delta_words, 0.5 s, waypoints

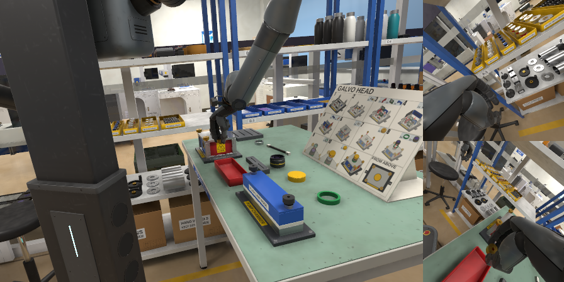R 10 260 926, 0 100 -1, -49 1 87, 17, tips 16 29 123, 25 64 124, 6 62 124, -14 42 56. L -591 289 1116, 1 100 0, 46 -1 -89, 12, tips 16 -32 123, 25 -61 124, 6 -61 125, -13 -40 67. Base. Camera 377, -2 28 96, 100 8 0

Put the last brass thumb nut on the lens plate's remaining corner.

R right 19 up 12 away 39 ccw 35 close 15t502515496i499491497m500494498r500500500 L right 0t500500500i500500500m500500500r500500500 B500500500
